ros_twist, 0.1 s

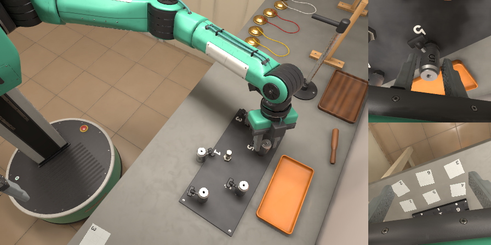R 551 -76 240, 0 0 -100, 0 100 0, 110. L 791 479 58, 21 -15 -97, 56 83 -1, 37. Camera 845 105 694, -36 36 -86, 72 70 -1

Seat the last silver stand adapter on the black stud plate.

right_twist: {linear: {x: 0.000, y: 0.000, z: 0.000}, angular: {x: 0.00, y: 0.00, z: 0.00}}
right_gripper: {position: 0.110}
left_twist: {linear: {x: 0.000, y: 0.005, z: 0.020}, angular: {x: 0.00, y: 0.00, z: 0.00}}
left_gripper: {position: 0.037}
